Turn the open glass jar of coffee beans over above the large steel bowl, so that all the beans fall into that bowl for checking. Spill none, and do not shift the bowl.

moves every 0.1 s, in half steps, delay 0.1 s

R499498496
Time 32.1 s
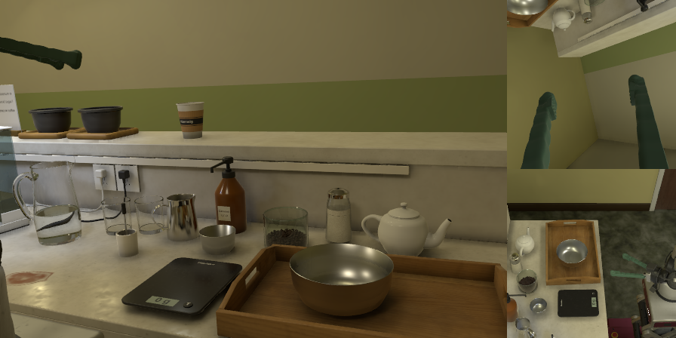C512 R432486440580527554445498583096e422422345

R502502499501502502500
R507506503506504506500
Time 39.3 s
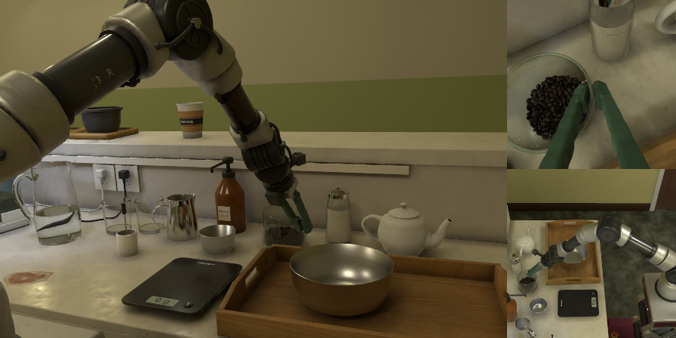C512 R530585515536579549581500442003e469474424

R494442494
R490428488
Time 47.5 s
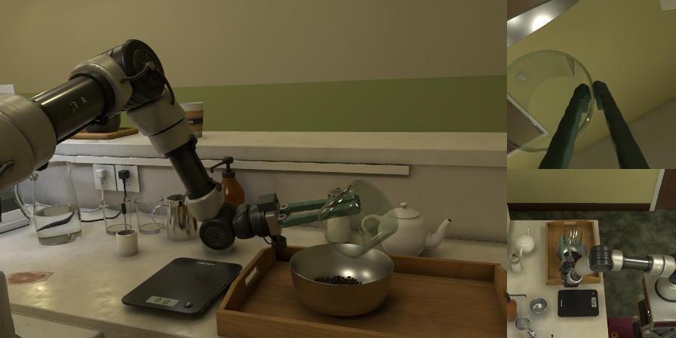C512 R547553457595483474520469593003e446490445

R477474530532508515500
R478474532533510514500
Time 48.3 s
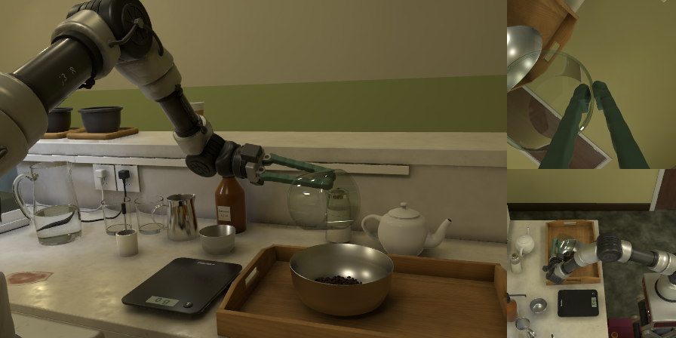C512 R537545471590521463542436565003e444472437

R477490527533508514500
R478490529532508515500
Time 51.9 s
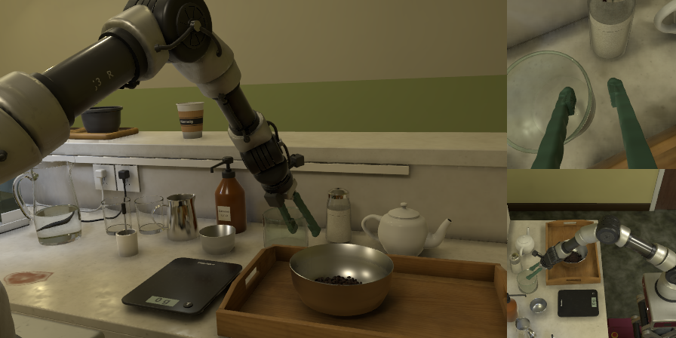C512 R530588515537580547582496442044e469475426

hold
hold
hold
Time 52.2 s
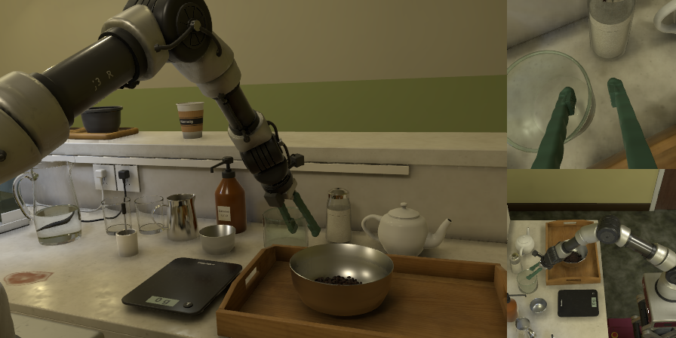C512 R530588515537580547582496442044e469475426

hold
R496500498
hold
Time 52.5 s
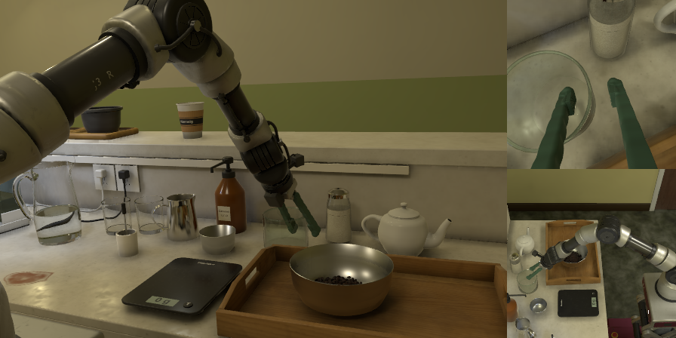C512 R530588515537580547582496442044e469475426

hold
hold
R488484489
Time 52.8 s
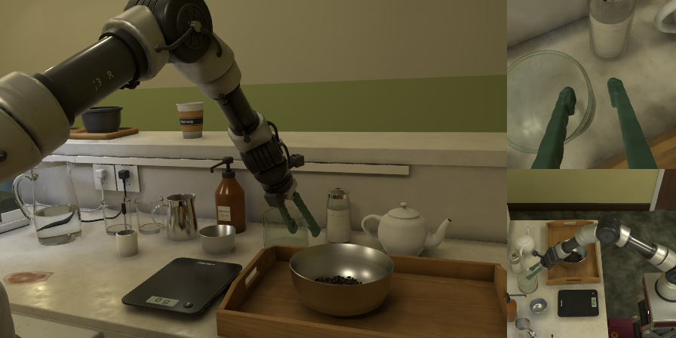C512 R530588515537580547582496442044e469475426

R480466480
R470440465
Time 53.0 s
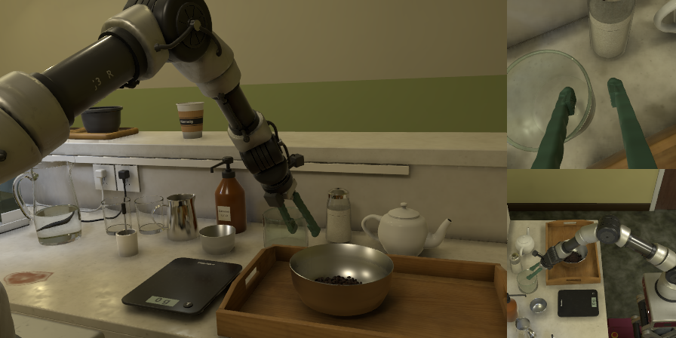C512 R529586514537580547582496442044e467471424

R462424453500500500536
R457414449
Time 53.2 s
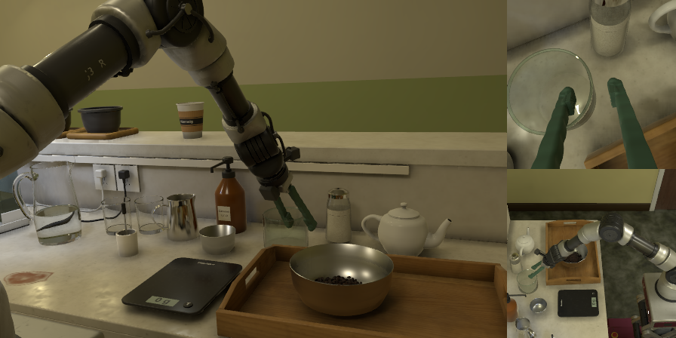C512 R526579510537580547582496442044e463463420

R458416451500500500540
R469434460500500500540
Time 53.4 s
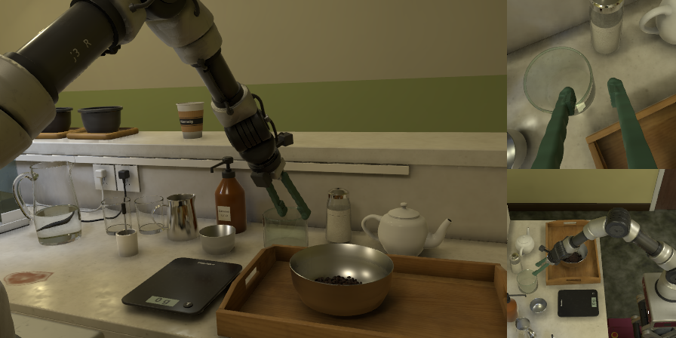C512 R522570504537580547581496442044e459454415

R480456473498500501540
R488480486498500501540
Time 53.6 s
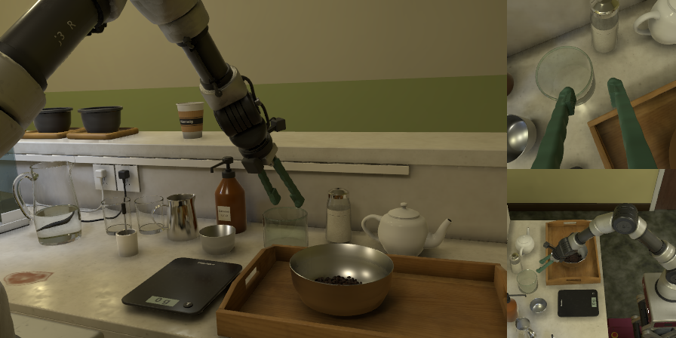C512 R519563501537580548581496442045e457450411

R496494493498500501540
R498498497499500498520
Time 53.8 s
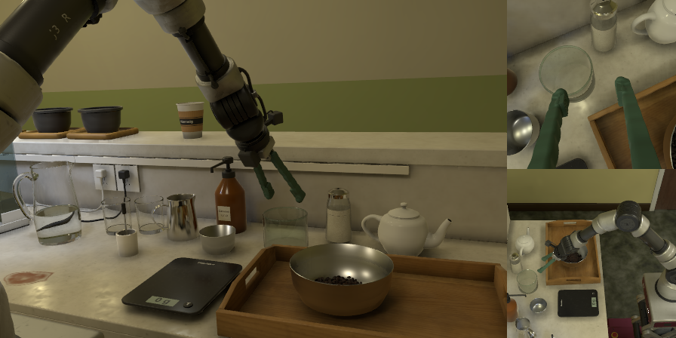C512 R518562500537580547581496442089e457449410

R498498497
hold
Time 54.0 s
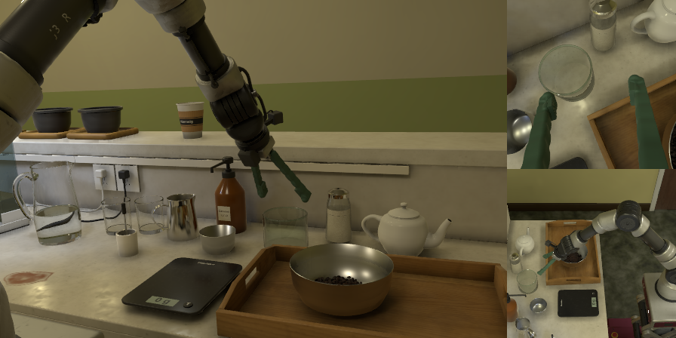C512 R518562500537580547581496442096e456449411

hold
hold
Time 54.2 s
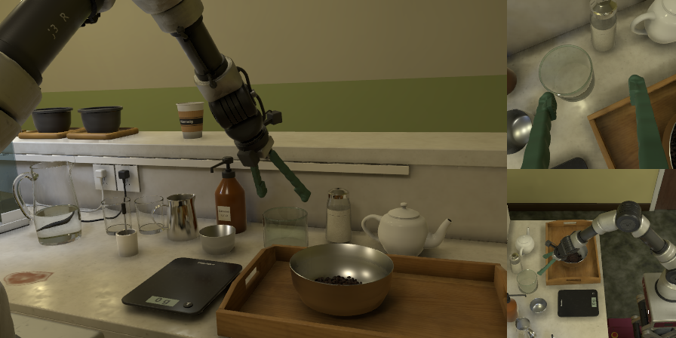C512 R518562500538580547581496442096e456449411

hold
hold
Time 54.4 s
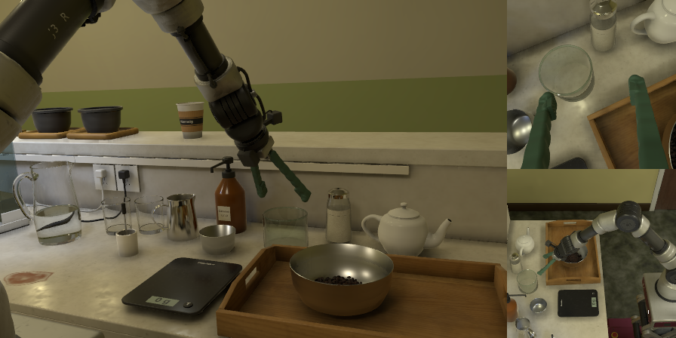C512 R518562500537580547581496442096e456449411

hold
hold
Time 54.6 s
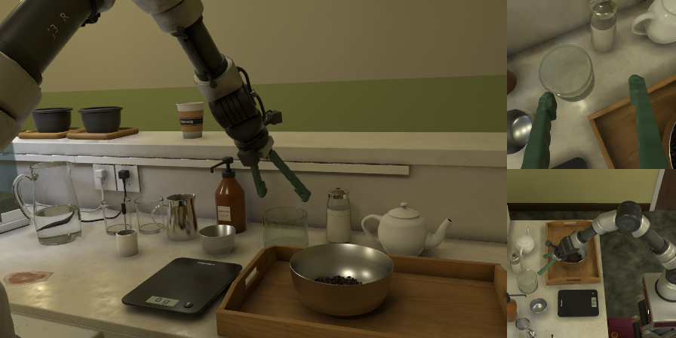C512 R518562500537580547581496442096e456449411

hold
hold
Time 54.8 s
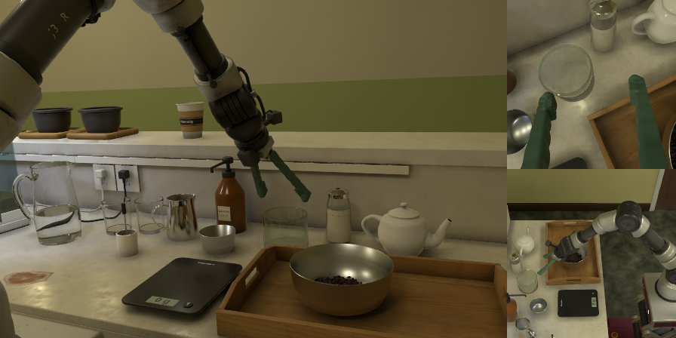C512 R518562500538580547581496442096e456449411

hold
hold
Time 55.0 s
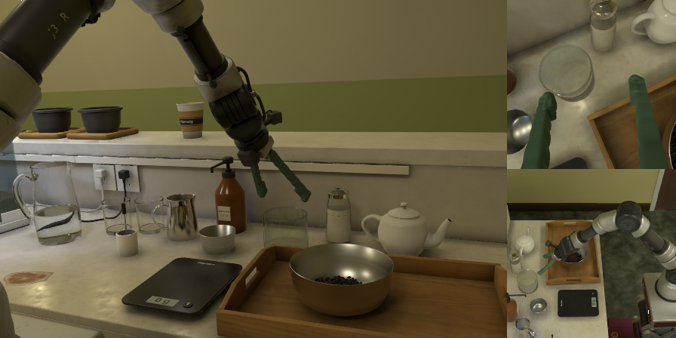C512 R518562500537580547581496442096e456449411

done
